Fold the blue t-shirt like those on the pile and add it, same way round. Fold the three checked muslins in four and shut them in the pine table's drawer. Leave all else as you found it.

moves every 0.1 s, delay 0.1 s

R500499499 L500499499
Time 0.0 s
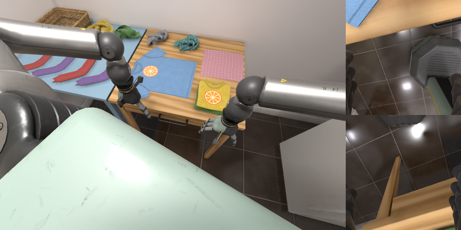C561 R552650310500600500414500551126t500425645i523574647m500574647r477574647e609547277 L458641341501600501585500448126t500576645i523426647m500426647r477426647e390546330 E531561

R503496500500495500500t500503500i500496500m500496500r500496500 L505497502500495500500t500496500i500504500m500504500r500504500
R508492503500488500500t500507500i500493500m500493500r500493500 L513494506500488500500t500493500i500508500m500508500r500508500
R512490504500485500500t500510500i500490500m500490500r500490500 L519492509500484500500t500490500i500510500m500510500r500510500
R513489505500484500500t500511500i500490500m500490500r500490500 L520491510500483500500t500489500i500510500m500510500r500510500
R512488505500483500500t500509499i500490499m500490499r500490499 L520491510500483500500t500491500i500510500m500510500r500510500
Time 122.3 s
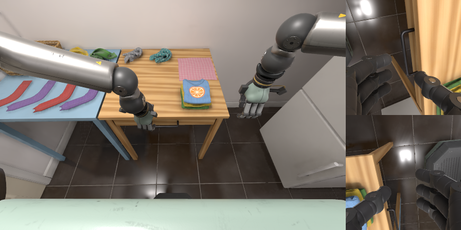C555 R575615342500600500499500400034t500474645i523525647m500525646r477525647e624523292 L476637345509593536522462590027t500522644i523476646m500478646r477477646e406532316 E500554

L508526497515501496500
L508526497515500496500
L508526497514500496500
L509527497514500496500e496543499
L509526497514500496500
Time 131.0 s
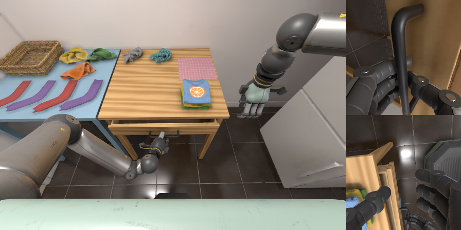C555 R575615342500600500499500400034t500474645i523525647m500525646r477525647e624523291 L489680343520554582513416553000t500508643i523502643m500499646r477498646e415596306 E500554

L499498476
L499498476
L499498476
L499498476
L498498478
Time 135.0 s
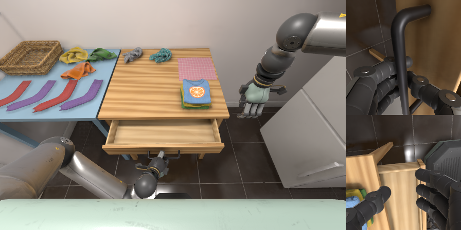C555 R575615342500600500499500400034t500474645i523525647m500525646r477525647e624523291 L489680314520571568513430570000t500508643i523502643m500498647r477498646e408609292 E500554

L498497485e498504495
L498497485498500500500e498504494
L498497485e498505494
L498497486e498505494
L498497485499501500500e498504494
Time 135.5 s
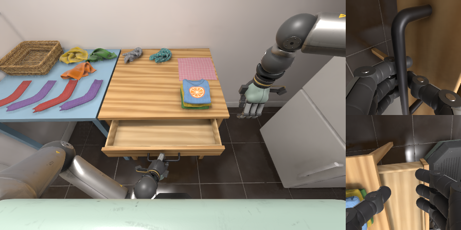C555 R575615342500600500499500400034t500474645i523525647m500525646r477525647e624523291 L489681311520572566513431571000t500508642i523502643m500498647r477498646e408611290 E500554

L498497485e498505494
L498497486e498505494
L498497486499500499500e497505491
L498497485498500499500e495506488
L498497485e495507487
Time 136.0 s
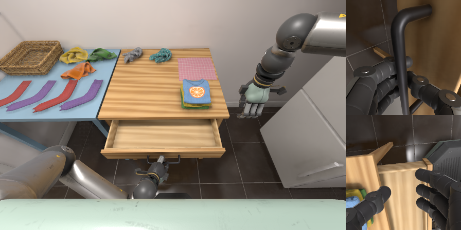C555 R575615342500600500499500400034t500474645i523525647m500525646r477525647e624523291 L489681308520573566513432572000t500508643i523502643m500498647r477498646e407613287 E500554

L498497485e495507487
L498497486e495506486
L498497486499500500500e495506486
L498497486e495507486
L498497485498501500500e495506486
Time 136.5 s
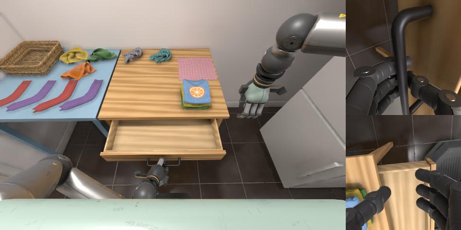C555 R575615342500600500499500400034t500474645i523525647m500525646r477525647e624523291 L489681305520574565513433573000t500508642i523502643m500498647r477498646e406617280 E500554

L498497485e495505487
L498497486499500499500e496505486
L498496486499500499500e496505486
L498496485e496505486
L498497486e497504487
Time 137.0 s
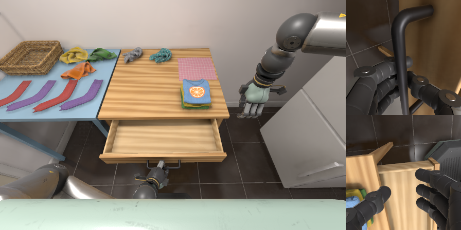C555 R575615342500600500499500400034t500474645i523525647m500525646r477525647e624523291 L489681302520575563513434574000t500508642i523502643m500498647r477498646e404620274 E500554

L498497486499500500500e496504487
L498497487e497503490
Le497501495
hold
hold
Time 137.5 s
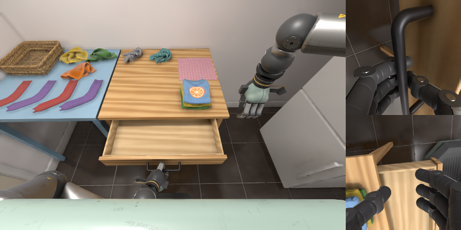C555 R575615342500600500499500400034t500474645i523525647m500525646r477525647e624523291 L489681299520575563513434574000t500508642i523502643m500498647r477499646e404621269 E500554

L499499498500500500500
hold
hold
Lm500519490
L500499499500500500500
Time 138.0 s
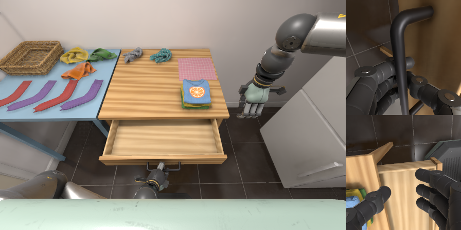C555 R575615342500600500499500400034t500474645i523525647m500525646r477525647e624523292 L489681300519575563513434574000t500506642i523504642m500496648r477501645e404621270 E500554

Lr500512494
Lr500510495
Lt500481488i500503499m500520490
L500499499500500500500t500482488m500519490
Lt500482487
Lt500483487m500519490
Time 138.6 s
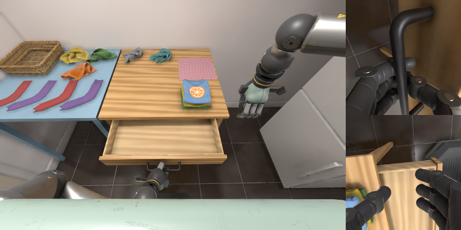C555 R575615343500600500499500400034t500474645i523525647m500525646r477525647e624523292 L489682301519575563513435574000t500504641i523506641m500495648r477503644e404621270 E500554

Lt500484488i500503499r500507496
Lt500486489m500516492
Lt500495494i500501499m500506497r500503498
Lt500504499i500499500m500496502r500499500
Lt500505499m500495502
Li500499500r500499500
Lt500503501i500499500m500497500
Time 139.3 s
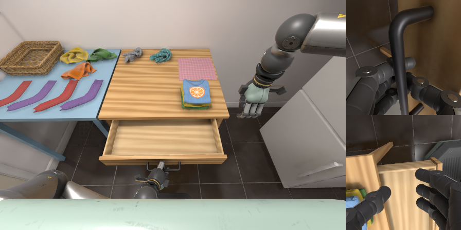C555 R575615343500600500499500400034t500474645i523525647m500525646r477525647e624523292 L489682301519575563513435574000t500506639i523505641m500491649r477503644e404621271 E500554

Li500498500r500499499
Lt500505502i500493501m500496499r500494500
L499499499t500511504i500482503m500491499r500483501
Lt500516504i500480504m500489498r500482500
Lt500515504i500481504m500490499r500481502
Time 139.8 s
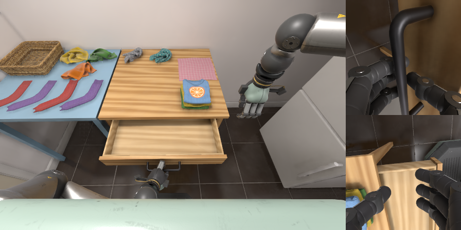C555 R575615343500600500499500400034t500474645i523525647m500525646r477525647e624523292 L489682301519575563513435574013t500514641i523494643m500484648r477492645e404621271 E500554

Lm500494499r500489502
Lt500505501i500493501m500498499
Lt500503501
hold
Lt500503502
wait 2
Lt500504502
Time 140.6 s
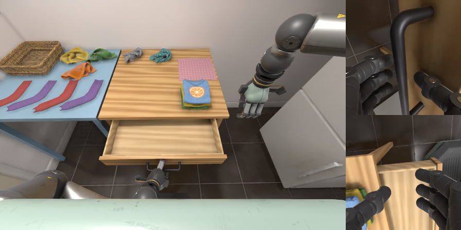C555 R575615343500600500499500400034t500474645i523525647m500525646r477525647e624523293 L489682301519575563513435574028t500524644i523478646m500478647r477479647e404621271 E500554

hold
Lt500505502
hold
Lt500506501
hold
Lt500506501
Lt500507501
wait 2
L498492494496501499500e493497497
L495481483491501498500t500507502e487497487
L494478478489500499500t500503501e489501482
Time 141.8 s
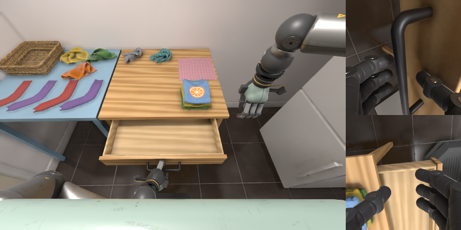C555 R575615343500600500499500400034t500474645i523525647m500525646r477525647e623523292 L488679299520578560513438577033t500528646i523478646m500478647r477479647e403621270 E500554

L496481483489500500500t500497499e494501489
L497485489488500500500t500494499e495497500
L498487491488500500500e492494505
L498485497491500500500e494487523
L496481505e498478544
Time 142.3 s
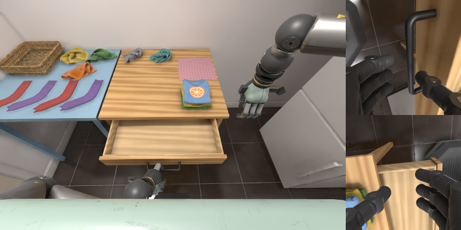C555 R575615343500600500499500400034t500474645i523525647m500525646r477525647e624523293 L486671291521589541513456589030t500525645i523478646m500478647r477479647e398620266 E500554

L495479511500500500500e497475543
L496479512501500500500e493479525
L496478511501500500500e490485510
L496477511501500500500e489490500
L496478512502500500500e490496494
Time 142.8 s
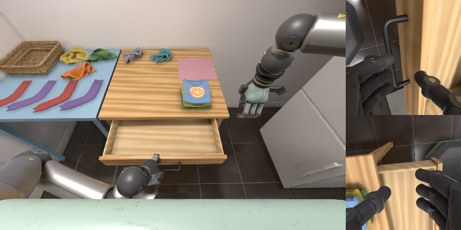C555 R575615343500600500499500400034t500474645i523525647m500525646r477525647e624523292 L484661297521589541513456589029t500525645i523478646m500478647r477479647e395608282 E500554

L496479514e493498494
L496480515502500500500e496500495
L496482517503500500500e497503493
L496483518504500500500e498503493
L496483518504500500500e501502498
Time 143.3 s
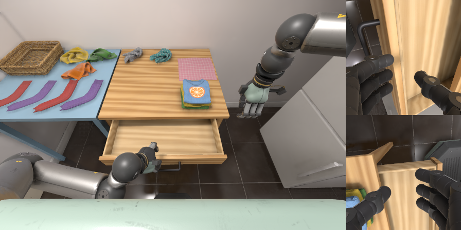C555 R575615343500600500499500400034t500474645i523525647m500525646r477525647e624523292 L482649307520587544513453587029t500524645i523478646m500478647r477479647e391607280 E500554

L496484517503500500500e503501502
L496484518503500500500
L496483519504500500500
L496482519504500500500e502503498
L497486513503500500500e502505495
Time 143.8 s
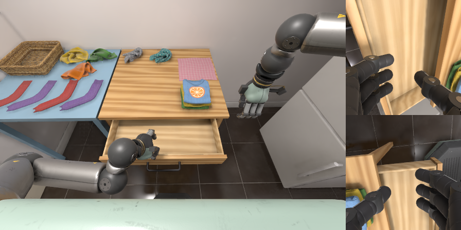C555 R575615343500600500499500400034t500474645i523525647m500525646r477525647e624523292 L480640318521584549514447584029t500524645i523478646m500478647r477479647e391607280 E500554

L498494505
hold
hold
hold
L501499501501499500500
L503497506503499500500
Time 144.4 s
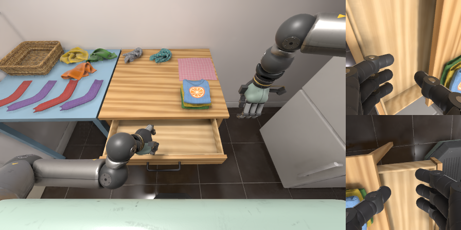C555 R575615343500600500499500400034t500474645i523525647m500525646r477525647e624523292 L479638321521584551514446583029t500524645i523478646m500478647r477479647e392608279 E500554

L506495512506499500500
L510494519509499500500
L514491525511500499500
L520488529513500499500
L526485533516501498500e510491521
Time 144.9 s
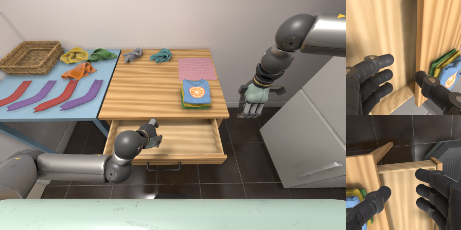C555 R575615343500600500499500400034t500474645i523525647m500525646r477525647e624523292 L483636328520578560512438577029t500524645i523478646m500478647r477479647e394607283 E500554

L531482536518503496500e511492519
L538481535518505495500e513492520
L544481533518508494500e514488523
L550483529517511493500e515485524
L554486525514514492500e515481525
